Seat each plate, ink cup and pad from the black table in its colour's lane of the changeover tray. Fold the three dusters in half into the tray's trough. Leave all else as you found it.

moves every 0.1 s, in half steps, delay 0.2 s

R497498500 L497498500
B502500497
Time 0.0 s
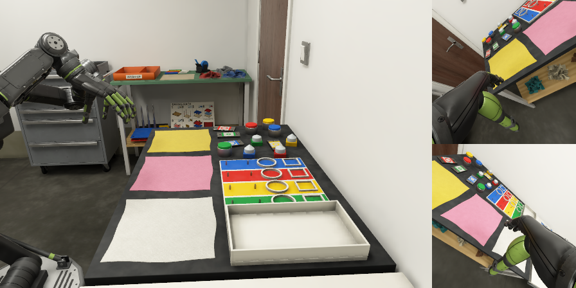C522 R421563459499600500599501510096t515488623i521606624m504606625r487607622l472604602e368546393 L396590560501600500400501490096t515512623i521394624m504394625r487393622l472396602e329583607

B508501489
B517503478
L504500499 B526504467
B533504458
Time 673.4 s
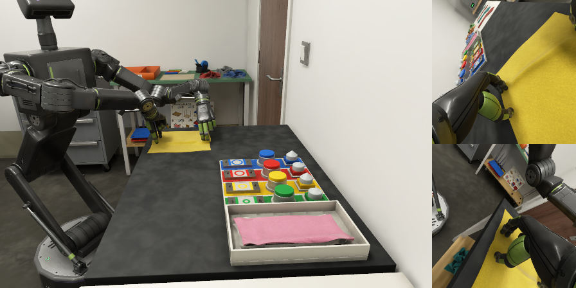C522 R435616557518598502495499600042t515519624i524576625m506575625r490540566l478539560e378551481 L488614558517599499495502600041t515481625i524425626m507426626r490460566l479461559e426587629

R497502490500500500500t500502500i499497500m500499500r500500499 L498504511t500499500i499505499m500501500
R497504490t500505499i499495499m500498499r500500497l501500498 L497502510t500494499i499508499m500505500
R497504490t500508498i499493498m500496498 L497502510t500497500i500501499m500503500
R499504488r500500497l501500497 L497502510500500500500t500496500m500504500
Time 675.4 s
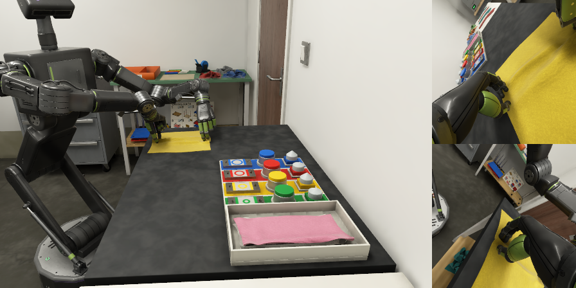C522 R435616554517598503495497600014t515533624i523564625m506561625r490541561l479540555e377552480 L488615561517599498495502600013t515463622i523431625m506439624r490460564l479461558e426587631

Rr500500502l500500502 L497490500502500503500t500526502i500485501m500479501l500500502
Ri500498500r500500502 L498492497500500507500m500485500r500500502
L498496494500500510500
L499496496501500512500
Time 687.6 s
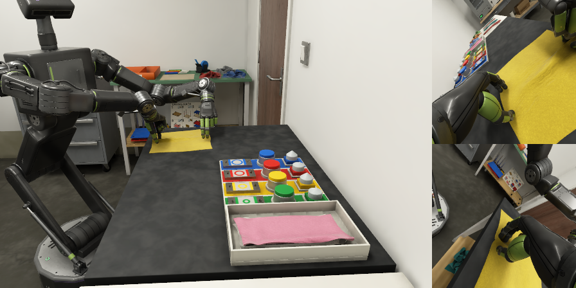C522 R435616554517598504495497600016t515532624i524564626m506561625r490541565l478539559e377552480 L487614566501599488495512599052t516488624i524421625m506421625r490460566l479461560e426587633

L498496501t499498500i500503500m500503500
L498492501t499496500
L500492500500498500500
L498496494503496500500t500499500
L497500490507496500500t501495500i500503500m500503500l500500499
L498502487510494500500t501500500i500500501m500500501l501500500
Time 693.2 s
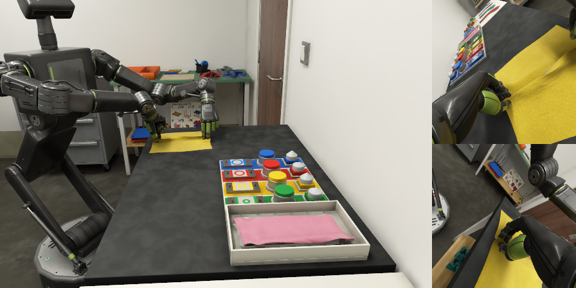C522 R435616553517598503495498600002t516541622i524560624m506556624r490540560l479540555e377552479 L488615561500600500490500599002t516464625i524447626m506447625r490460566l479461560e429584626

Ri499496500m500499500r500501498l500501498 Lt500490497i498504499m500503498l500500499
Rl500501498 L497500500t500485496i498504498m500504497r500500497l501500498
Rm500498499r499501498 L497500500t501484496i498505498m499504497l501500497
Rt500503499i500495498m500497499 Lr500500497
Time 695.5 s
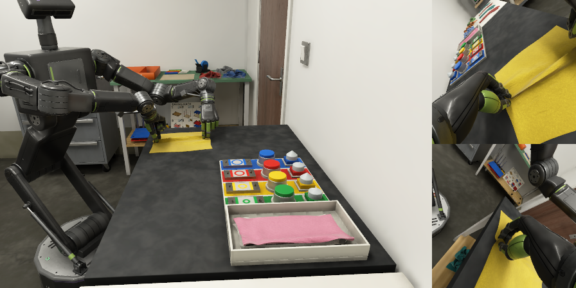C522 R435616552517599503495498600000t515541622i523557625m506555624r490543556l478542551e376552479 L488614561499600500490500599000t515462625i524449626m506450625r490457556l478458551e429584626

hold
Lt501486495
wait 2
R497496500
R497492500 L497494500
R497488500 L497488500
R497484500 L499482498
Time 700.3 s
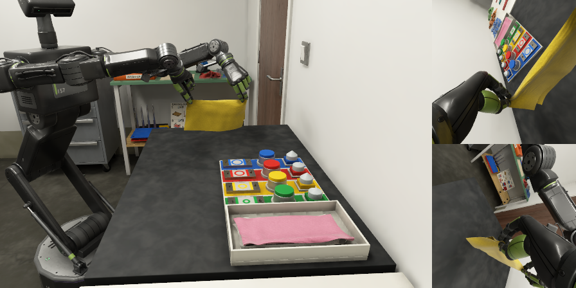C522 R474570537544589509481500598000t515541622i523555624m506555624r490543556l478542551e387534502 L527569547546588508482500598000t516462625i524449626m506450625r490457556l478458551e437543600

hold
hold
hold
hold
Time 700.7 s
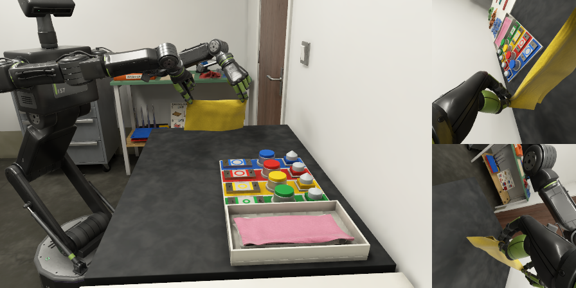C522 R474570537544589508481500598000t515541622i523555624m506555624r490543556l478542551e387534502 L526569546546588508482500598000t516462625i524449626m506450625r490457556l478458551e437543600

R492498499 L492498503
R490498500
hold
L493498500
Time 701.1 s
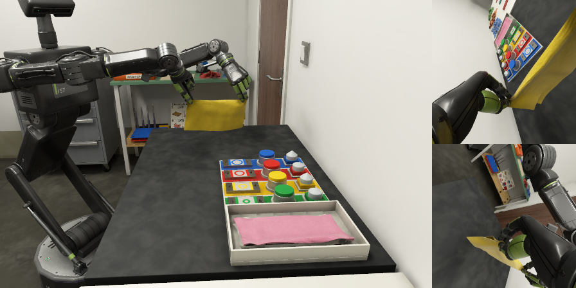C522 R474571537544589508481500598000t515541622i523555624m506555624r490543556l478542551e387534501 L526569547546588508482500598000t516462625i524449626m506450625r490457556l478458551e438544600

hold
hold
hold
hold
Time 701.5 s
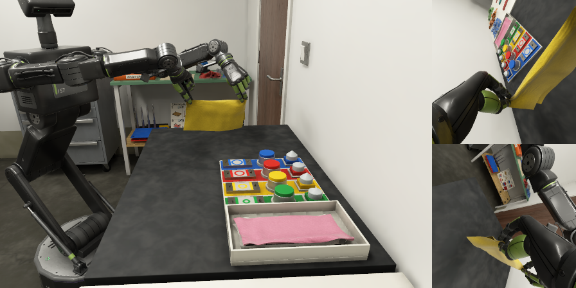C522 R474571537544589508482500598000t515541622i523555624m506555624r490543556l478542551e387534501 L526569547546588508482500598000t516462625i524449626m506450625r490457556l478458551e438545601

hold
hold
hold
hold
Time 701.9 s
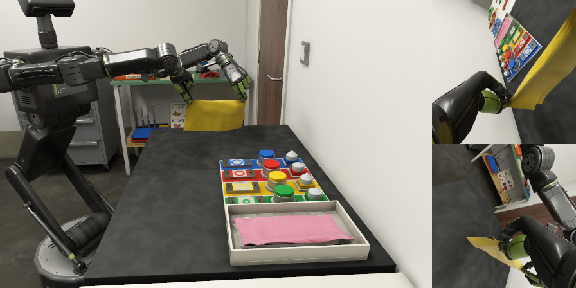C522 R474571537544589508481500598000t515541622i523555624m506555624r490543556l478542551e387534501 L526569547546588508482500598000t516462625i524449626m506450625r490457556l478458551e438545601

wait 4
B501499500
B504496499
B510489498
R495498493502500499500 B517482497
R496500491 L497498492502500499500 B523476496
B528470495
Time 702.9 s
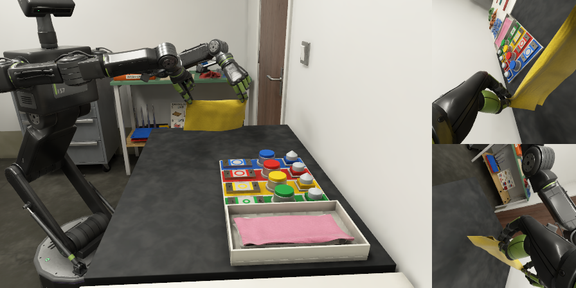C522 R474570533544589508482500598000t515541622i523555624m506555624r490543556l478542551e388534495 L527569543546588508482501598000t516462625i524449626m506450625r490457556l478458551e439544594

B533464494
L496498501 B537460493
B541456492
B544453491
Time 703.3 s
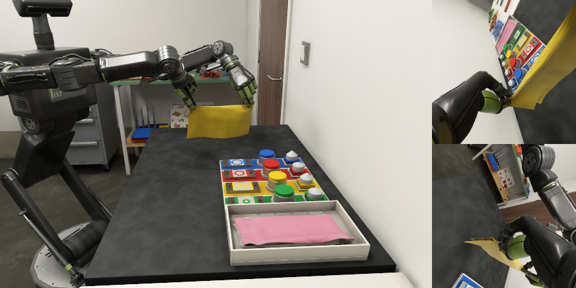C522 R478571515545589508483499599000t515541622i523555624m506555624r490543556l478542551e391534480 L531569524547588508483500599000t516462625i524449626m506450625r490457556l478458551e443544579

B545451491
B547450491
B547450492
B546450491
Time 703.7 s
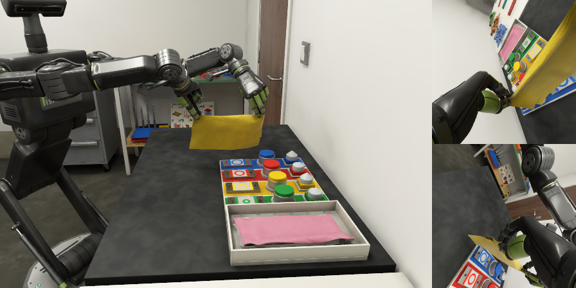C522 R485571480545589507486499599000t515541622i523555624m506555624r490543556l478542551e397534444 L538570487547588507486500599000t516462625i524449626m506450625r490457556l478458551e453545542

B544452492
B542455492
B539458493
B534463493
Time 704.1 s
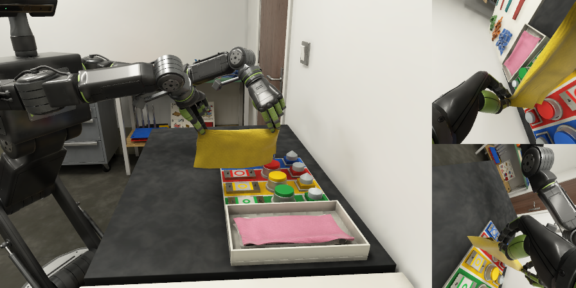C522 R490571448545589506488499599000t515541622i523555624m506555624r490543556l478542551e401534414 L543569454547588505489500599000t516462625i524449626m506450625r490457556l478458551e460545511

B529468494
B525474495
B519480497
B513486498
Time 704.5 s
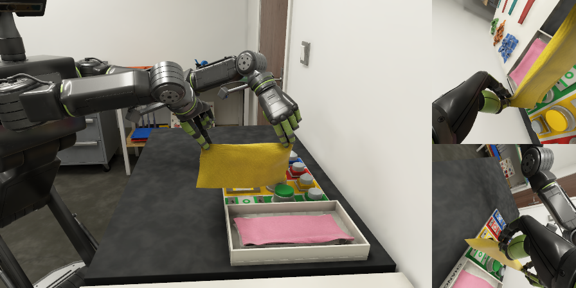C522 R493571424545589505490499600000t515541622i523555624m506555624r490543556l478542551e403534394 L546569429547588505491500600000t516462625i524449626m506450625r490457556l478458551e464545490

B506493499
hold
hold
hold
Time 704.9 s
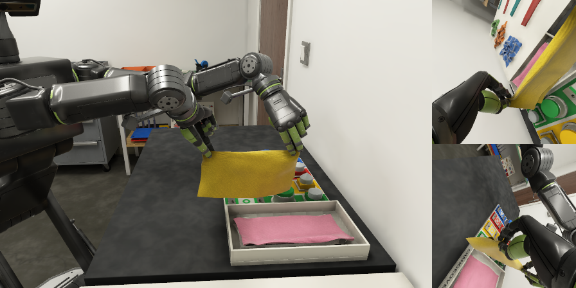C522 R494571416545589505491499600000t515541622i523555624m506555624r490543556l478542551e404534388 L547569421547588504491500600000t516462625i524449626m506450625r490457556l478458551e465545484

hold
hold
hold
hold
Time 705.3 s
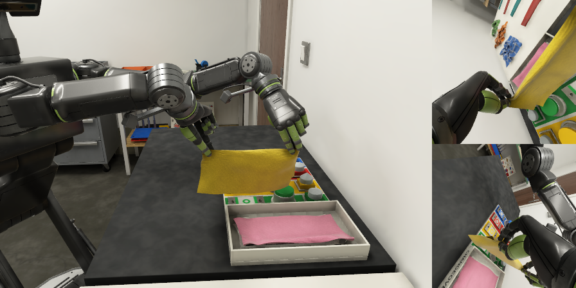C522 R494571417545589504491500600000t515541622i523555624m506555624r490543556l478542551e404534389 L547569422547588504491500600000t516462625i524449626m506450625r490457556l478458551e465545484

hold
hold
hold
hold
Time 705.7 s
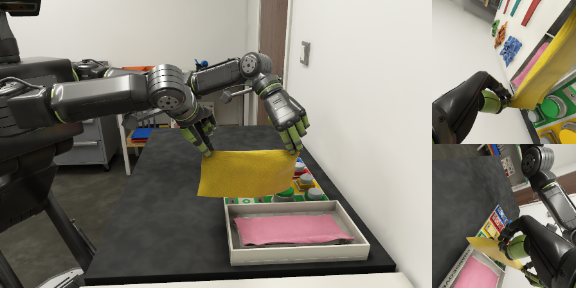C522 R494571417545589505491499600000t515541622i523555624m506555624r490543556l478542551e404534389 L547569422547588504491500600000t516462625i524449626m506450625r490457556l478458551e465545484

hold
hold
hold
R492498503 L492496503
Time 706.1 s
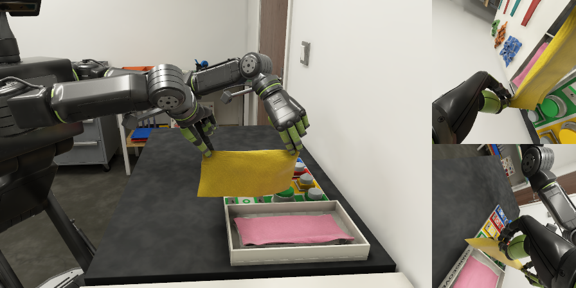C522 R494571417545589505491499600000t515541622i523555624m506555624r490543556l478542551e404534389 L547569422547588504491500600000t516462625i524449626m506450625r490457556l478458551e465545484

R492498506 L492496506 B502499500
R492498506 L493498507 B503498500
R492498506 L493498507 B504498500
R490498507 L490500510 B505498499
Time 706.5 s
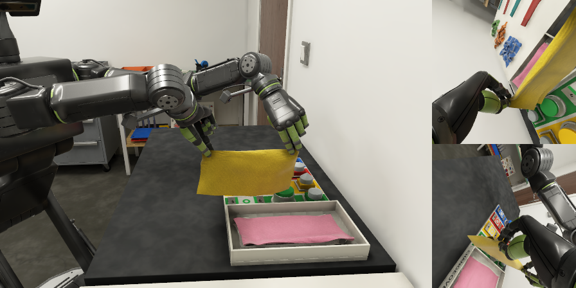C522 R494570417545589504491500600000t515541622i523555624m506555624r490543556l478542551e404534387 L547569422547588504491500600000t516462625i524449626m506450625r490457556l478458551e465546485

R488496514 L488498514 B506497499
R487498516 L489498515 B507496500
R484498516 L487498516 B508496500
R484498516 L487496519 B510496499
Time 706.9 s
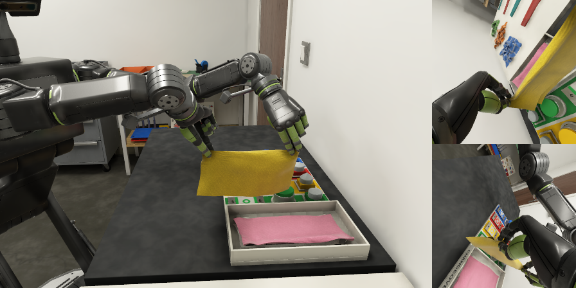C522 R494571417545589504491500600000t515541622i523555624m506555624r490543556l478542551e404534382 L547569422547588504491500600000t516462625i524449626m506450625r490457556l478458551e468550486

R487496519 L486498522 B510495499
R485496523 L486498525 B511494499
R482496523 L483498524 B512494500
R482498523 L483496524 B512494499
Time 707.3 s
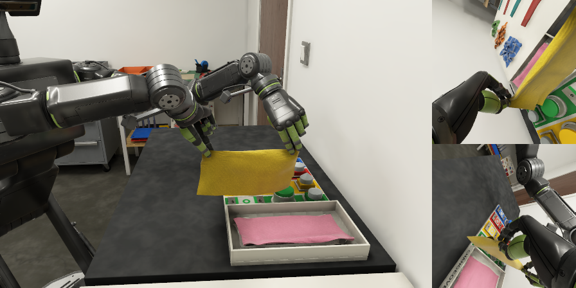C522 R494571417545589504491500600000t515541622i523555624m506555624r490543556l478542551e405534377 L547569422548588504492500600000t516462625i524449626m506450625r490457556l478458551e470554487

R483498527 L484498526500498500500 B513494499
R481498528500498500500 L482496530 B514493499
R481498528 L482498530 B514493499
R481498528 L484500529 B514493499
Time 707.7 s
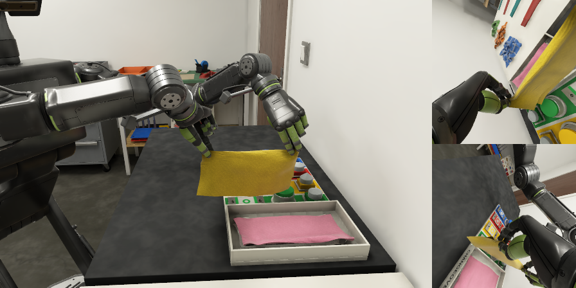C522 R494571417545589504492500600000t515541622i523555624m506555624r490543556l478542551e407533368 L547569422548588504491500600000t516462625i524449626m506450625r490457556l478458551e475559488

R480496531 L482496530 B514493499
R480496531 L480496531 B515492499
R480496531 L480496531 B515492499
R481498528 L482498530 B515493499
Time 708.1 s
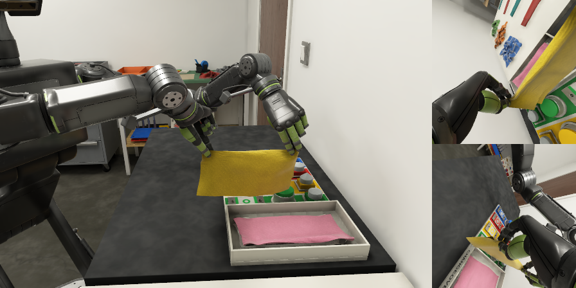C522 R494571417545589504491500600000t515541622i523555624m506555624r490543556l478542551e409533362 L547569422548588504491500600000t516462625i524449626m506450625r490457556l478458551e477562489

R479498529 L483498532 B515493499
R480496531 L483498534 B515492499
R480496531 L480496531 B515492500
R479498529502498499500 L481496528500498500500 B515493499
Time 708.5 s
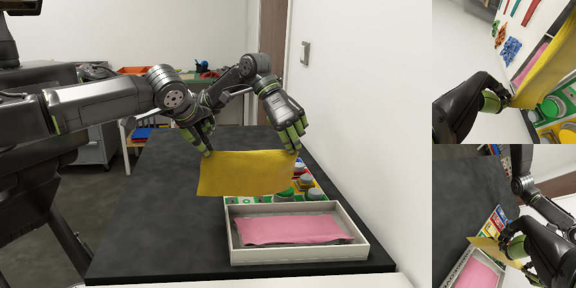C522 R494571417545589504492500600000t515541622i523555624m506555624r490543556l478542551e412532355 L547569422548588504492500600000t516462625i524449626m506450625r490457556l478458551e480565489

R481498528 L484498529 B514493499
R483498527 L484498529 B514493499
R483498527 L483498527 B513493500
R483498524 L484496526 B512494499
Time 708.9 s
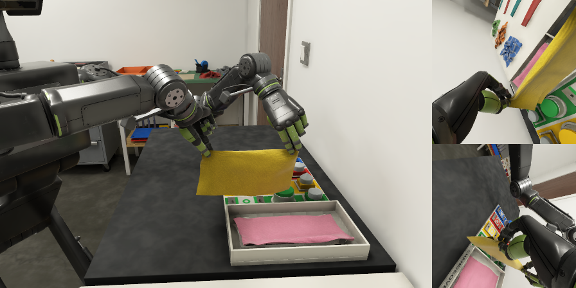C522 R494571417545589505491499600000t515541622i523555624m506555624r490543556l478542551e416530348 L547569422548588504491500600000t516462625i524449626m506450625r490457556l478458551e483568490

R483496524 L484498526 B512494499
R483496524 L485496523 B512495499
R486498522 L488498521 B511495500
R487498519 L490498520 B509495499
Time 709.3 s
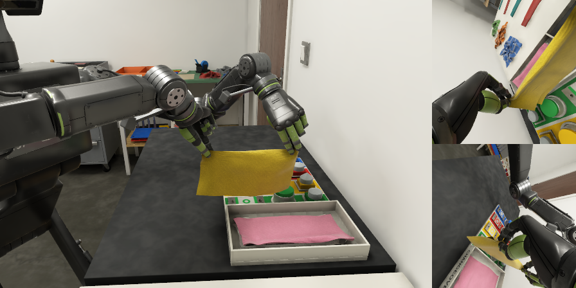C522 R493571417545589504491500600000t515541622i523555624m506555624r490543556l478542551e419529343 L546569422548588504491500600000t516462625i524449626m506450625r490457556l478458551e485569490

R487498516 L488498518 B508495499
R488496514 L486496515 B508496500
R489496513 L489496513 B507497500
R491498511 L493498510 B505498500
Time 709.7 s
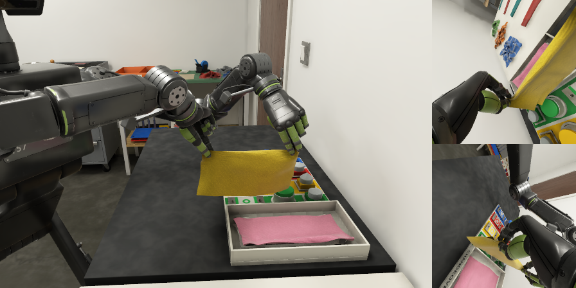C522 R494571417545589504491499600000t515541622i523555624m506555624r490543556l478542551e421527341 L546569422548588504492500600000t516462625i524449626m506450625r490457556l478458551e485570490

R491498509 L494498509 B504498499
R493496507 L494496509 B504498500
R492496503
L496498501
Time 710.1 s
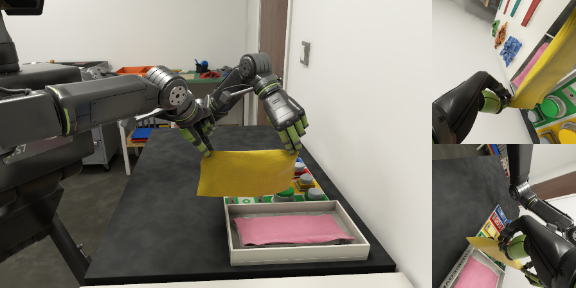C522 R494571417545589504492499600000t515541622i523555624m506555624r490543556l478542551e422527339 L547569422548588504492500600000t516462625i524449626m506450625r490457556l478458551e486570490

R496498501
hold
hold
hold
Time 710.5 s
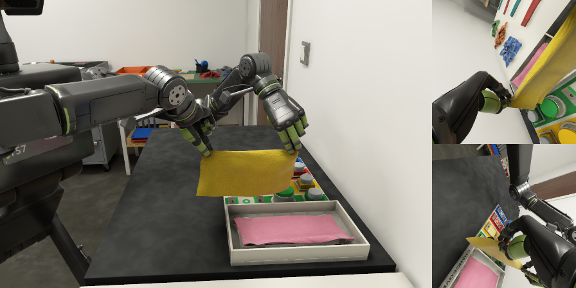C522 R494571417545589504491499600000t515541622i523555624m506555624r490543556l478542551e422527339 L546569422547588504492500600000t516462625i524449626m506450625r490457556l478458551e486570490

hold
hold
hold
hold
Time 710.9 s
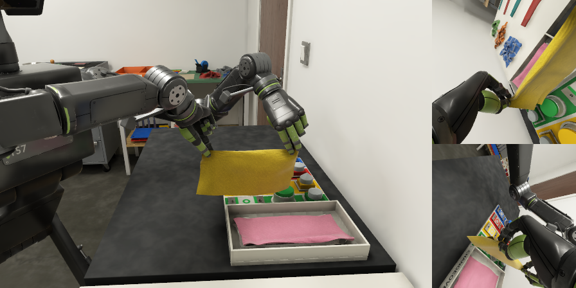C522 R494571417545589504491499600000t515541622i523555624m506555624r490543556l478542551e422527339 L547569422547588504492500600000t516462625i524449626m506450625r490457556l478458551e486570490

hold
hold
hold
hold
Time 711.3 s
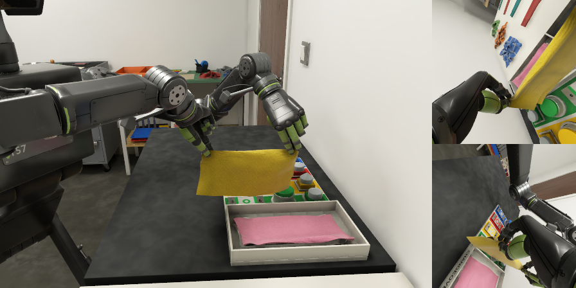C522 R494571417545589504491499600000t515541622i523555624m506555624r490543556l478542551e422527339 L547569422547588504492500600000t516462625i524449626m506450625r490457556l478458551e486570490

hold
hold
R507498500500502500500 L505498497
R517500500 L517498493500502500500
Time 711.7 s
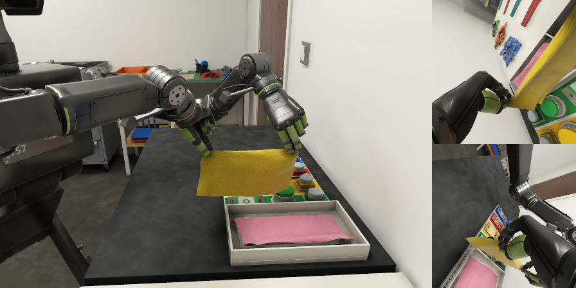C522 R494571417545589504491499600000t515541622i523555624m506555624r490543556l478542551e422527339 L547569422547588504492500600000t516462625i524449626m506450625r490457556l478458551e486570490

R527502500500504500500 L526498489501504502500
R533502501499506498500 L532500487500506503500
R537502501499506498500 L536500484500506503500
R539500499500506497500 L536498484501506502500
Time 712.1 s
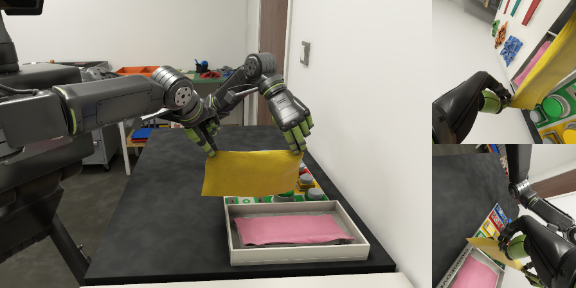C522 R498571417545589504493499600000t515541622i523555624m506555624r490543556l478542551e424528342 L550569421547588503493500600000t516462625i524449626m506450625r490457556l478458551e487569487

R537500501500506497500 L536498484501506502500
R537502501499506498500 L536498484500506503500
R539502499499506498500 L536498484500506503500
R537504501499506498500 L536498484500506500500
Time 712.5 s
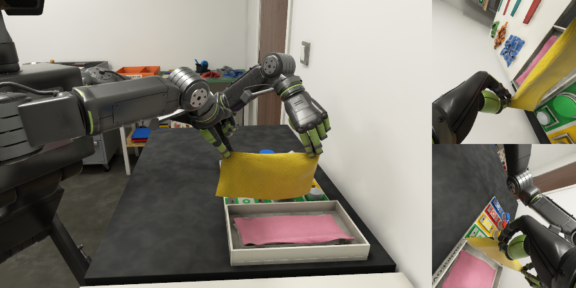C522 R508572418546589501498500600000t515541622i523555624m506555624r490543556l478542551e428530350 L560570417544590501498500600000t516462625i524449626m506450625r490457556l478458551e491564478

R530510501499506498500 L531502485500506500500
R520518500500506500500 L524510485501504502500
R509524499 L512518486501504502500
R502528499500504500500 L505522489
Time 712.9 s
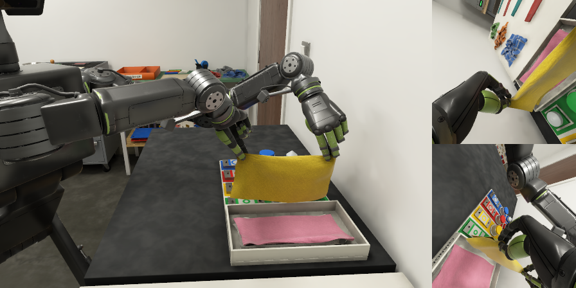C522 R516574418546589499503500600000t515541622i523555624m506555624r490543556l478542551e431533358 L568571414542591499503500600000t516462625i524449626m506450625r490457556l478458551e493558470

R499524498 L499520491498502501500
R496516498 L497516495
R495512493500500500500 L497512495
R496512488500498500500 L495508493
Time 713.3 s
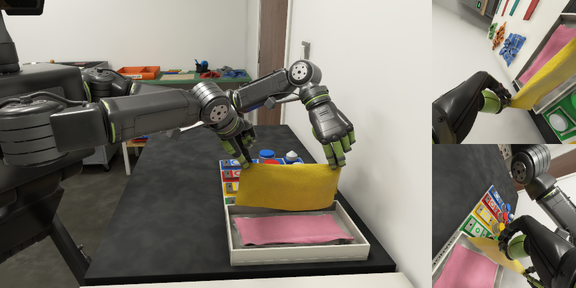C522 R517580418546589498505500600000t515541622i523555624m506555624r490543556l478542551e431536358 L570576412541591498505500600000t516462625i524449626m506450625r490457556l478458551e493559468

R497512485 L495508493500498500500
R495510486500498500500 L497508495
R495510486500498500500 L497508495500498500500
R496508483500496500500 L497508495
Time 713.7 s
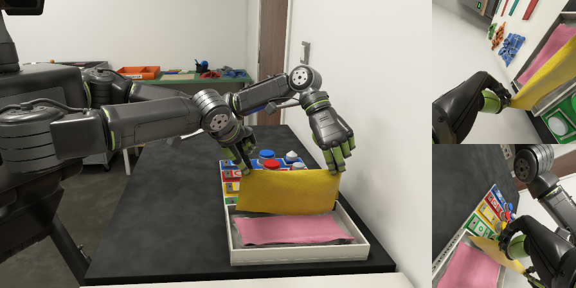C522 R517583415546589498504500600000t515541622i523555624m506555624r490543556l478542551e431538357 L570579411541591498504500600000t516462625i524449626m506450625r490457556l478458551e492561468

R494506482500496500500 L497510495502496499500
R494504482500496500500 L498510497
R496504481500494500500 L498508497500496500500
R497504482500494500500 L496508498500494500500
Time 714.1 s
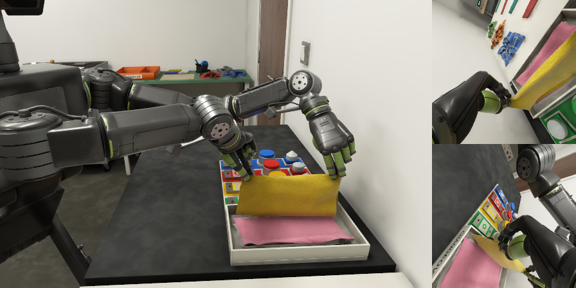C522 R517586412545589499501500600000t515541622i523555624m506555624r490543556l478542551e430540355 L570582410541591500502500600000t516462625i524449626m506450625r490457556l478458551e492562467

R497504482500494500500 L496510498500492500500
R494504482502494499500 L497510500500494500500
R496506481503496500500 L497510500502494499500
R496506481503496500500 L498510497504494499500
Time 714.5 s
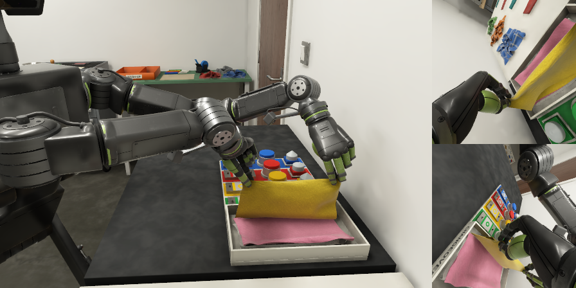C522 R517587408545589502496500600000t515541622i523555624m506555624r490543556l478542551e430542354 L570584409541591501497500600000t516462625i524449626m506450625r490457556l478458551e491564468

R497504482504494499500 L498508497504494499500
R498504480504494499500 L496508498504494499500
R496506481504494499500 L495510496504494499500
R496504483504496499500 L495508496504494499500
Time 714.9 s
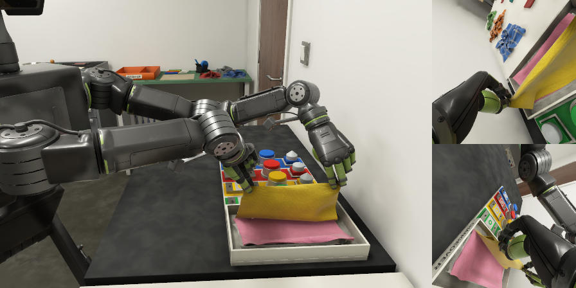C522 R518589405545589505493497600000t515541622i523555624m506555624r490543556l478542551e430544353 L570587409541591505494497600000t516462625i524449626m506450625r490457556l478458551e491565467

R495502489503498500500
L497498500
hold
hold
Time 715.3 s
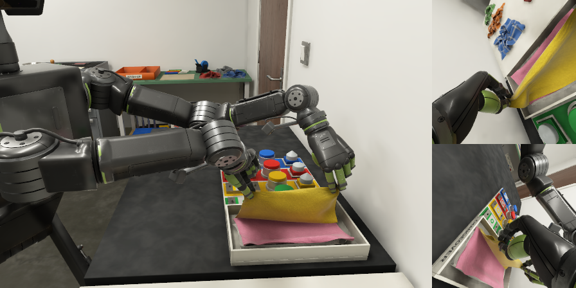C522 R518590401545589510490494599000t515541622i523555624m506555624r490543556l478542551e430546353 L570589409540591509490495599000t516462625i524449626m506450625r490457556l478458551e491565467

hold
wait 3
R497496500 L499496498
R499496498
hold
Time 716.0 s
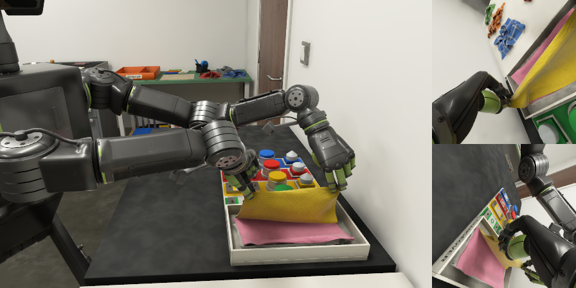C522 R518590401545589509490495599000t515541622i523555624m506555624r490543556l478542551e430546353 L570589409540591509490495599000t516462625i524449626m506450625r490457556l478458551e491565466

hold
hold
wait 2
R493498497 L496498498
R494500495 L495500493503500500500
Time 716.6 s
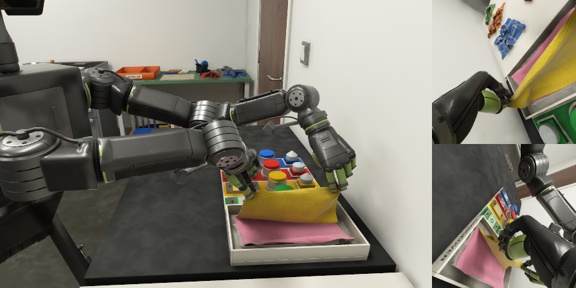C522 R518590401545589509490495599000t515541622i523555624m506555624r490543556l478542551e430546353 L571589409540591509490495599000t516462625i524449626m506450625r490457556l478458551e491565466

R496504491503500500500 L495502489504500499500
R496504491506500501500 L495502486504500499500
R494502492 L496502488504500499500
R494502492503500500500 L495500489504500499500
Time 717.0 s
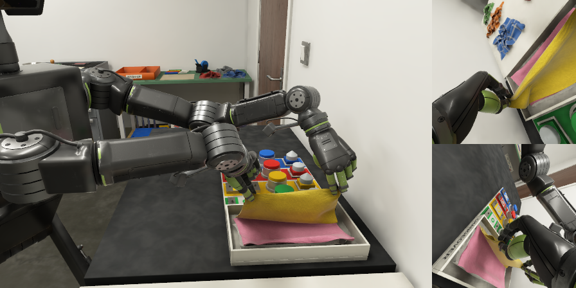C522 R518591400544589511490493599000t515541622i523555624m506555624r490543556l478542551e430547353 L570590407540591511490492599000t516462625i524449626m506450625r490457556l478458551e491565464

R494502492504500499500 L495500489504500499500
R494502492 L496502491504500499500
R495504489503500500500 L496502488504502499500
R495504489503500500500 L496500488504502499500
